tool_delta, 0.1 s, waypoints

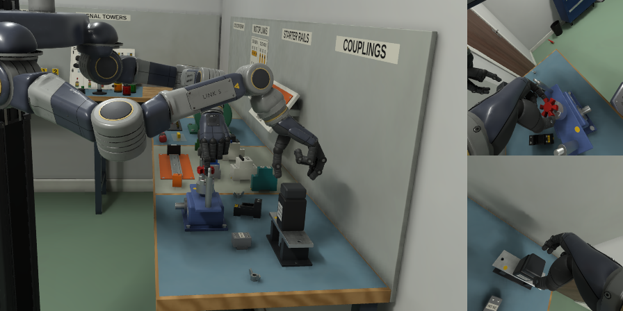R 158 335 1087, 0 100 0, 99 0 15, 62, tips 15 8 124, 24 85 125, 6 85 125, -10 40 66, -21 39 60. L -50 381 1240, 0 100 0, -15 0 99, 25, tips 15 -19 124, 15 -74 125, 6 -45 63, -10 -43 56, -22 -42 51. Base. Camera 529, 1 27 96, 100 -5 0

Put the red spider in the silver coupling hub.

R500500499500499499501t500500500i500500500r500500499l500500501 L500500510500501500485t501483497i502517497m500501501r500500500l501501501 B500500500
